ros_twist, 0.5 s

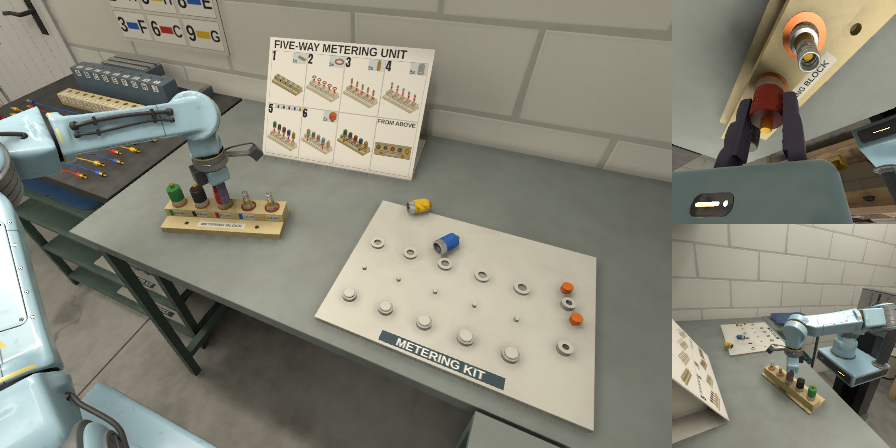R 574 197 75, 0 0 -100, -47 -88 0, 29. Base. Camera 118 -313 599, 63 33 -70, 42 -91 -5

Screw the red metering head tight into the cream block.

twist: {linear: {x: 0.000, y: 0.002, z: -0.002}, angular: {x: 0.01, y: 0.00, z: -0.01}}
gripper: {position: 0.043}
cmd_vel: {linear: {x: 0.000, y: 0.000}, angular: {z: 0.000}}
